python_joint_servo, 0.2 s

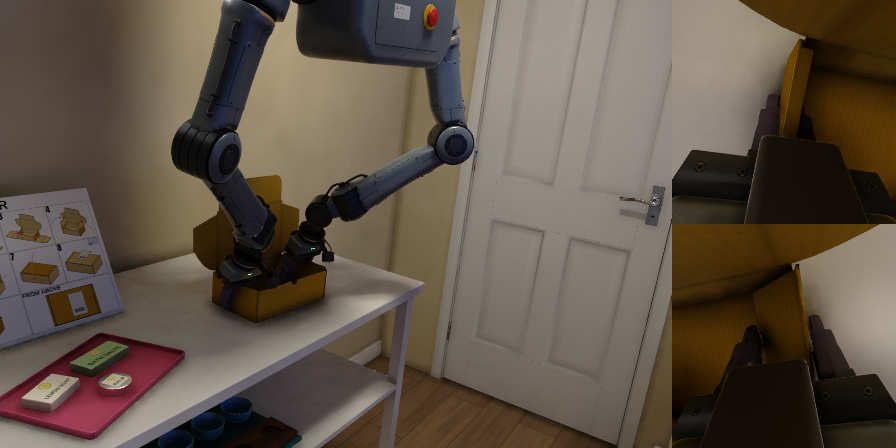R joints -16 16 -44 83 22 -42 28, 282 -125 44, 39 1 -92, 1 -100 0, 52. L joints 4 22 -75 75 20 -48 61, 282 94 22, 40 1 -92, 1 -100 0, 13. Torso joints 738. Base. Camera -756 1009 610, 60 -75 -26, -76 -64 9
right.servo_j([-0.274, 0.278, -0.761, 1.453, 0.379, -0.734, 0.493])
right.gripper.move(0.052)
left.servo_j([0.071, 0.376, -1.313, 1.307, 0.354, -0.835, 1.067])
left.gripper.move(0.013)
torso.move(0.738)
base.move(0.000, 0.000, 0.000)

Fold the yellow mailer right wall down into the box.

right.servo_j([-0.264, 0.276, -0.782, 1.413, 0.438, -0.699, 0.474])
right.gripper.move(0.048)
left.servo_j([0.076, 0.365, -1.347, 1.271, 0.411, -0.803, 1.061])
left.gripper.move(0.010)
